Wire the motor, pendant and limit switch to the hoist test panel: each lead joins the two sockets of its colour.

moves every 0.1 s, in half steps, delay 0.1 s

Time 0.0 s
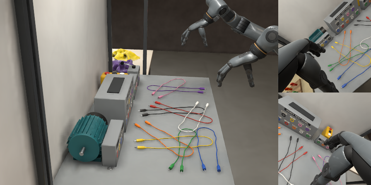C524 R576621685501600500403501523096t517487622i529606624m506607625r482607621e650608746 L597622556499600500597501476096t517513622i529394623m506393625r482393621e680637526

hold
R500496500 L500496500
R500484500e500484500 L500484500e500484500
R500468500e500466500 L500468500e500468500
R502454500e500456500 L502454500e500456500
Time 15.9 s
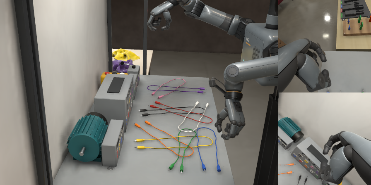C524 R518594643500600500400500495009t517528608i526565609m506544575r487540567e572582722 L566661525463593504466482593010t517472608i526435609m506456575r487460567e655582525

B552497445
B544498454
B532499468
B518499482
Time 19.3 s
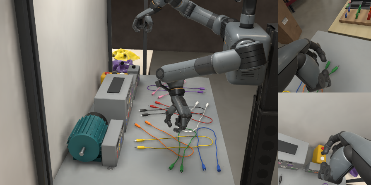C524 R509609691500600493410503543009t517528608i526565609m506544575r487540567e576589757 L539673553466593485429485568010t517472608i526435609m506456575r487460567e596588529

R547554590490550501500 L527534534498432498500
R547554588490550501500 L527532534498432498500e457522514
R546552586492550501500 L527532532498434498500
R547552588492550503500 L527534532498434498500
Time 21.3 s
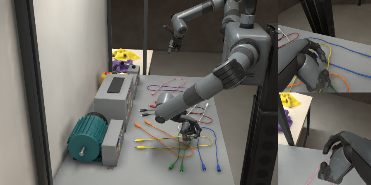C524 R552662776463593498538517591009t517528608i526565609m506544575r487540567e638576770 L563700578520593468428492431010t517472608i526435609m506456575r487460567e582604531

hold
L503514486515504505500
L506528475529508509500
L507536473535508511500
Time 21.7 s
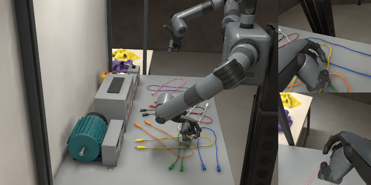C524 R552662776463593498538517591009t517528608i526565609m506544575r487540567e638576770 L563702576517595475427495432010t517472608i526435609m506456575r487460567e586604530

R502498500 L504536478533508511500
L503532488521506506500
L502526498
L500520502
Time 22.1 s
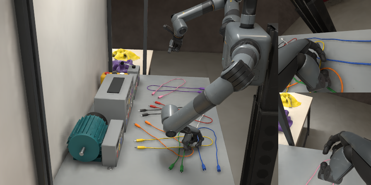C524 R552662776463593498538517591009t517528608i526565609m506544575r487540567e638576770 L564709573511599493424504435010t517472608i526435609m506456575r487460567e589605528

L500514500
hold
hold
R500500498
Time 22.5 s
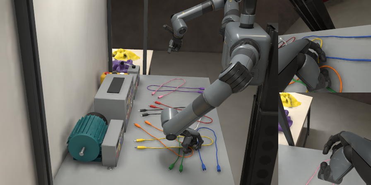C524 R552662776463593498538517591009t517528608i526565609m506544575r487540567e638576770 L563712573511599493424503436009t517471607i526435609m506456575r487460567e588607529

hold
Lt500497500i500502500
Lt500495500i499505500
hold
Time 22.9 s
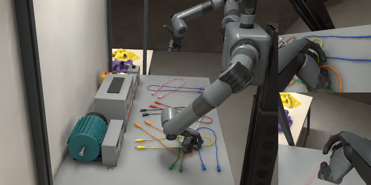C524 R552662776463593498538517591009t517528608i526565609m506544575r487540567e638576770 L563712573510599493424503436007t517470607i525437609m506456575r487460567e588607529

Li499505500
Lt500499501i500505500
Li500505500
Lt500498501i500505500
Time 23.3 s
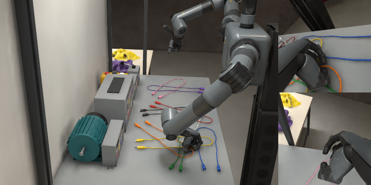C524 R552662776463593498538517591009t517528608i526565609m506544575r487540567e638576770 L563712573511599493424503436001t517467607i525443609m506456575r487460567e588607529

Lt500497500i500505500
Lt500496500i500505500
Li500505500
Lt500496501i500505499
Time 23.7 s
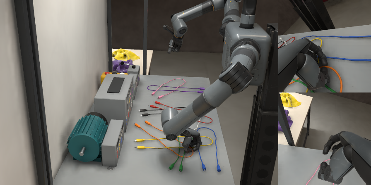C524 R552662776463593498538517591009t517528608i526565609m506544575r487540567e638576770 L563712573511599493424503436000t518465607i524448609m506456575r487460567e588607529

hold
Lt500496500i500504498
Lt500496498i499505496m500500499
Lt502488493i499513490m500500497r500500498
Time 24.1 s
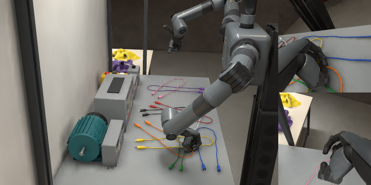C524 R552662776463593498538517591009t517528608i526565609m506544575r487540567e638576770 L563712573511599493424503436000t518464608i524450610m506456575r487460567e588607529

Lt503480488i499519484r500500497
L500502500t503479488i498519484m500500497
Lm500500497r500500497
Lm500500497r500500497
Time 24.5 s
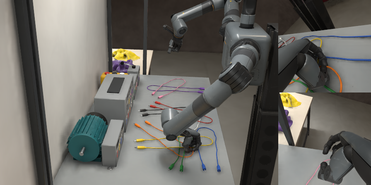C524 R552662776463593498538517591009t517528608i526565609m506544575r487540567e638576770 L563712573511599493424504436000t518461606i524452608m506456572r487460564e587607529

Li499519484m500500497r500500497
L500492500m500500497r500500497
L500478500m500500497r500500497
L500458500499500506500m500500497
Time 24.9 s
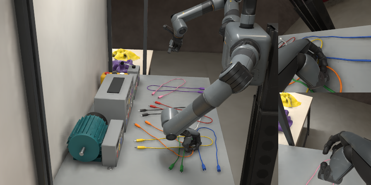C524 R552662776463593498538517591009t517528608i526565609m506544575r487540567e638576770 L563710573511599493423504436000t518461606i524452608m506456567r487460560e588606528

L502440500497500512500t503482490i499517486m500500497r500499498
L502418502496500520500t502486493i499514489m500500497r500499498
L500396502495500529500t501490496i499510493m500500497r500499498
L500382502493498529500t501492496m500499498r500499498
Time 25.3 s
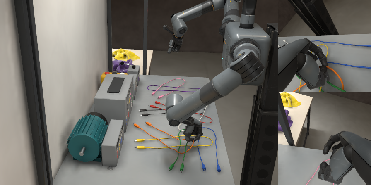C524 R552662776463593498538517591009t517528608i526565609m506544575r487540567e638576770 L563693573495599489424489436000t518461606i524452608m506456564r487459557e600592527

L500376502494498523500t502489495i499511492r500499499
L498372502496500518500t502487494i499513490r500498499e590446514
L496374502497498514500t503485492i499515488e582462516
L494374503497498512500t503483490i499517486r500499500e572472517
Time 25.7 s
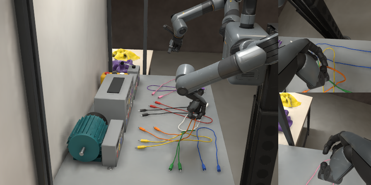C524 R552662776463593498538517591009t517528608i526565609m506544575r487540567e638576770 L562668574481597486427476436000t517461606i524452608m506455563r486458556e616581529

L494372501497498510500t504481489i499519484e562482516
L494370503497498512500t504480488i499519483e552492515
L494372503497498512500e539500510
L494372503497498510500
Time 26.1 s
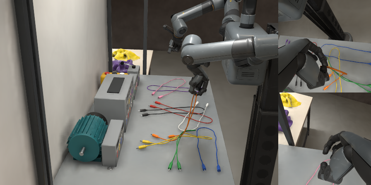C524 R552662776463593498538517591009t517528608i526565609m506544575r487540567e638576770 L562640574471594483431467436000t518461606i524452608m506455563r486457556e630576532

L492372503497498510500
L492382503499498510500
L494398503499500510500
L496420500499500508500
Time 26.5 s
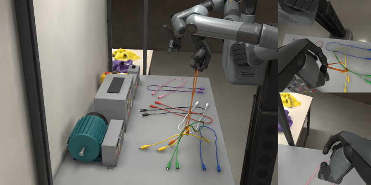C524 R552662776463593498538517591009t517528608i526565609m506544575r487540567e638576770 L560612575463591480435459436000t518461606i524452608m506455563r486457556e633577533

L496442500498500504500
L496458500498500504500
L496470502e483504494
L498482500e487504495
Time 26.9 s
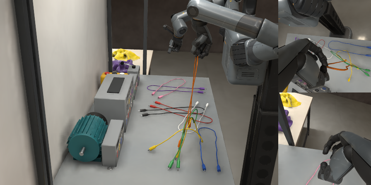C524 R552662776463593498538517591009t517528608i526565609m506544575r487540567e638576770 L560602575460589479437457436000t518461606i524452608m506455563r486457556e631577532

L500494500e496502498
Le500500500
hold
hold
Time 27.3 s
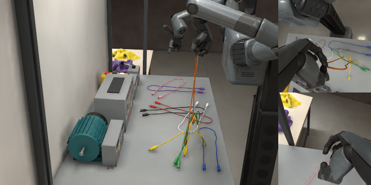C524 R552662776463593498538517591009t517528608i526565609m506544575r487540567e638576770 L560601575460589479437457436000t518461606i524452608m506455563r486457556e629577532

hold
hold
hold
hold
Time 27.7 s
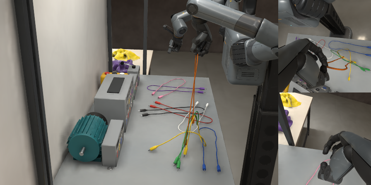C524 R552662776463593498538517591009t517528608i526565609m506544575r487540567e638576770 L560601575460589479437457436000t518461606i524452608m506455563r486457556e629577532

hold
hold
hold
hold
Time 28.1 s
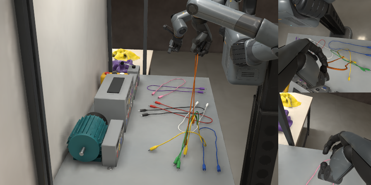C524 R552662776463593498538517591009t517528608i526565609m506544575r487540567e638576770 L560601575460589479437457436000t518461606i524452608m506455563r486457556e629577532

R500496500 L500496500
R500486500e502490502 L500486500e500488500
R500474500e500474502 L500472500e500474500
R500462500e500462500 L500460500e500462500
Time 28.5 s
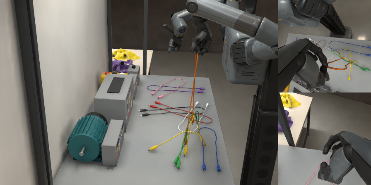C524 R552659776463593498538517591009t517528608i526565609m506544575r487540567e639573770 L560598575460589479437457436000t518461606i524452608m506455563r486457556e629574532

R502450500e504458498 L502450500e496462498
R500452500e504458498 L502452500e496462498
R500460500e500462500 L500460500e500462500
R500462500e500462500 L500462500e500462500
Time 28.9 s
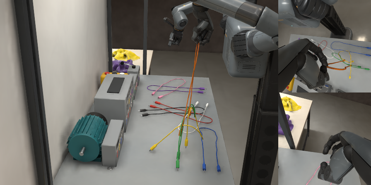C524 R552650776463593498538517591009t517528608i526565609m506544575r487540567e639566770 L560589575460589479437457436000t518461606i524452608m506455563r486457556e629568531

R500462500e500462500 L500462500e500462500
R500464500e500462500 L500462500e500462500
R500464500e500464500 L500464500e500462500
R500464500e498464502 L500464500e500462500
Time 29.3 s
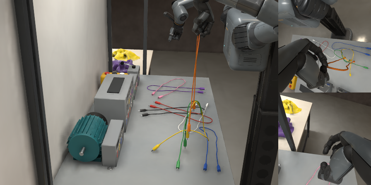C524 R552641776463593498538517591009t517528608i526565609m506544575r487540567e639558770 L560580575460589479437457436000t518461606i524452608m506455563r486457556e629560531

R500462500e500460500 L500462500e500460500
R500462500e500460500 L500460502e500460500
R502468500e498464502 L500468500e504462500
R502482500e494474505 L500482500e508470501
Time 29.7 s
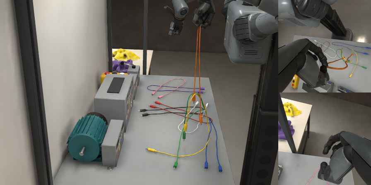C524 R552633776463593498538517591009t517528608i526565609m506544575r487540567e639548770 L560572575460589479437457436000t518461606i524452608m506455563r486457556e629549531

R500494500 Le506486501
hold
hold
hold
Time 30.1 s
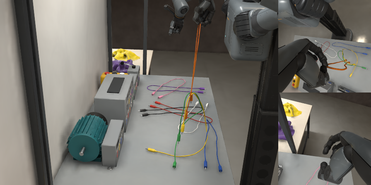C524 R552632776463593498538517591009t517528608i526565609m506544575r487540567e639547770 L560571575460589479437457436000t518461606i524452608m506455563r486457556e629547532

hold
L502498500
hold
hold
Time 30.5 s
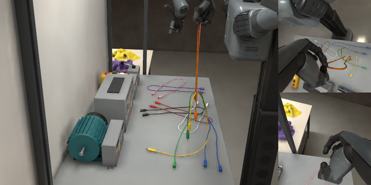C524 R552632776463593498538517591009t517528608i526565609m506544575r487540567e639547770 L560571575460589479437457436000t518461606i524452608m506455563r486457556e629547532

hold
hold
hold
hold
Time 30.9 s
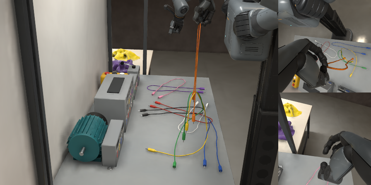C524 R552632776463593498538517591009t517528608i526565609m506544575r487540567e639547770 L560571575460589479437457436000t518461606i524452608m506455563r486457556e629547532

hold
hold
hold
hold
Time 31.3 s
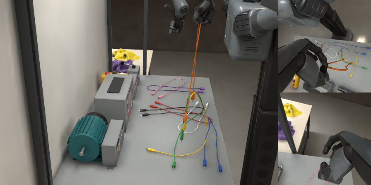C524 R552632776463593498538517591009t517528608i526565609m506544575r487540567e639547770 L560571575460589479437457436000t518461606i524452608m506455563r486457556e629547532

hold
hold
hold
hold
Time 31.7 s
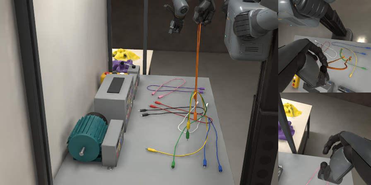C524 R552632776463593498538517591009t517528608i526565609m506544575r487540567e639547770 L560571575460589479437457436000t518461606i524452608m506455563r486457556e629547532

hold
hold
hold
hold
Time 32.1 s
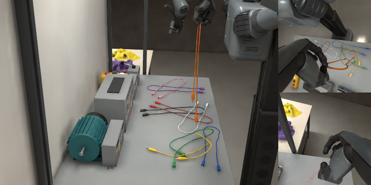C524 R552632776463593498538517591009t517528608i526565609m506544575r487540567e639547770 L560571575460589479437457436000t518461606i524452608m506455563r486457556e629547532

hold
hold
hold
hold
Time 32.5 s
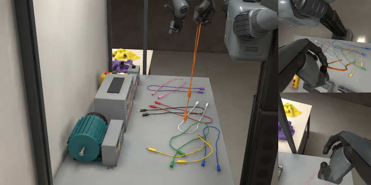C524 R552632776463593498538517591009t517528608i526565609m506544575r487540567e639547770 L560571575460589479437457436000t517461606i524452608m506455563r486457556e629547532

hold
hold
hold
hold
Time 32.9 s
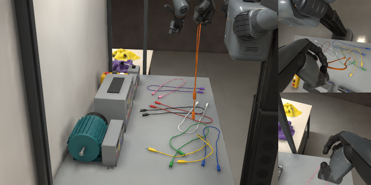C524 R552632776463593498538517591009t517528608i526565609m506544575r487540567e639547770 L560571575460589479437457436000t518461606i524452608m506455563r486457556e629547532

hold
hold
hold
hold
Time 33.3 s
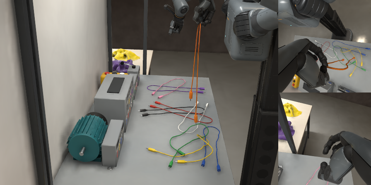C524 R552632776463593498538517591009t517528608i526565609m506544575r487540567e639547770 L560571575460589479437457436000t518461606i524452608m506455563r486457556e629547532

hold
hold
hold
hold
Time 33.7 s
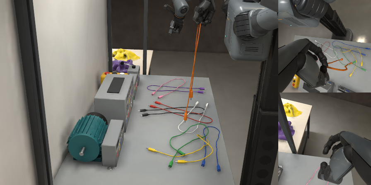C524 R552632776463593498538517591009t517528608i526565609m506544575r487540567e639547770 L560571575460589479437457436000t517461606i524452608m506455563r486457556e629547532

hold
hold
hold
hold
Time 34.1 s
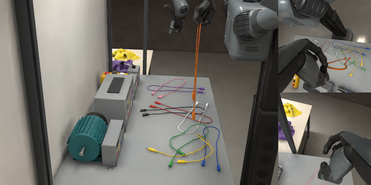C524 R552632776463593498538517591009t517528608i526565609m506544575r487540567e639547770 L560571575460589479437457436000t518461606i524452608m506455563r486457556e629547532

hold
hold
hold
hold
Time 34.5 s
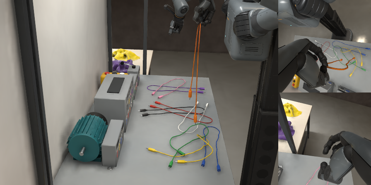C524 R552632776463593498538517591009t517528608i526565609m506544575r487540567e639547770 L560571575460589479437457436000t518461606i524452608m506455563r486457556e629547532

hold
hold
hold
hold
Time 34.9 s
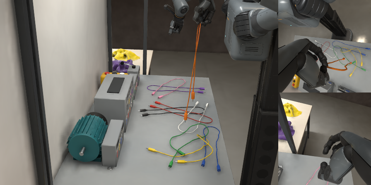C524 R552632776463593498538517591009t517528608i526565609m506544575r487540567e639547770 L560571575460589479437457436000t518461606i524452608m506455563r486457556e629547532

hold
hold
hold
hold
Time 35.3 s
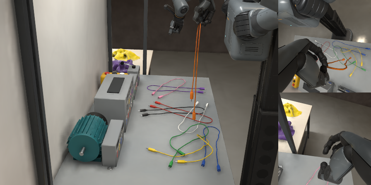C524 R552632776463593498538517591009t517528608i526565609m506544575r487540567e639547770 L560571575460589479437457436000t518461606i524452608m506455563r486457556e629547532

hold
hold
hold
hold
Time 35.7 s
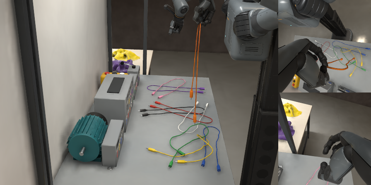C524 R552632776463593498538517591009t517528608i526565609m506544575r487540567e639547770 L560571575460589479437457436000t518461606i524452608m506455563r486457556e629547532

hold
hold
hold
hold
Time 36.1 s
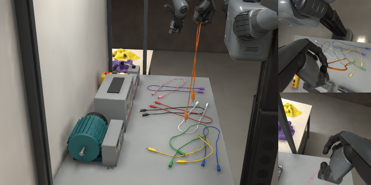C524 R552632776463593498538517591009t517528608i526565609m506544575r487540567e639547770 L560571575460589479437457436000t517461606i524452608m506455563r486457556e629547532

hold
hold
hold
hold
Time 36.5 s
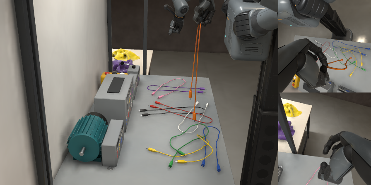C524 R552632776463593498538517591009t517528608i526565609m506544575r487540567e639547770 L560571575460589479437457436000t518461606i524452608m506455563r486457556e629547532

hold
hold
hold
hold
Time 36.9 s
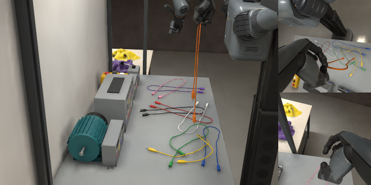C524 R552632776463593498538517591009t517528608i526565609m506544575r487540567e639547770 L560571575460589479437457436000t517461606i524452608m506455563r486457556e629547532

hold
hold
hold
hold
